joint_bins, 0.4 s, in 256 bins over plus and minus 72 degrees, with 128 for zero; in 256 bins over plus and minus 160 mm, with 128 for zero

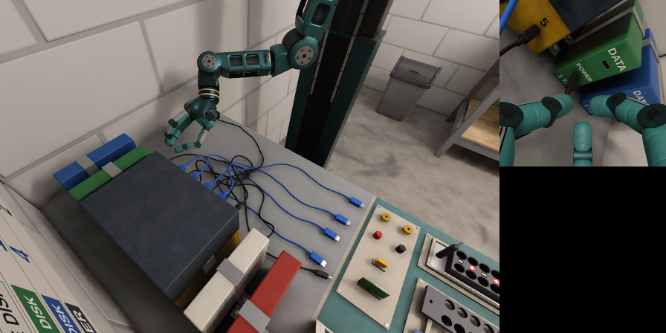R joints 44 6 84 52 -81 2, 519 -200 79, 88 -15 -44, 6 -90 43, 20, tips 0 -19 152, 14 8 151, -16 9 152. Torso joints 752. Base. Camera 779 236 542, -53 -36 -77, -59 81 3

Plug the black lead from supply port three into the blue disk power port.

117 103 161 112 156 178 39 128 127 128 129 129 129 128 128 128 128 128 128 128
